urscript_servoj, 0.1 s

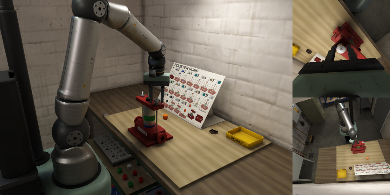R joints 3 10 21 113 -4 57 150, 447 115 221, 0 0 -100, -76 65 0, 38. Torso joints 487. Base. Camera -92 -689 597, 48 80 -35, 85 -52 -1
servoj([0.0485, 0.1704, 0.3586, 1.9785, -0.0719, 1.0000, 2.6178])
rq_move(167)
set_torso([0.487])
set_base([0.000, 0.000, 0.0000])

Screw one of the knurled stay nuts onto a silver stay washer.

servoj([0.1061, 0.1746, 0.4222, 1.9787, -0.0835, 1.0005, 2.1579])
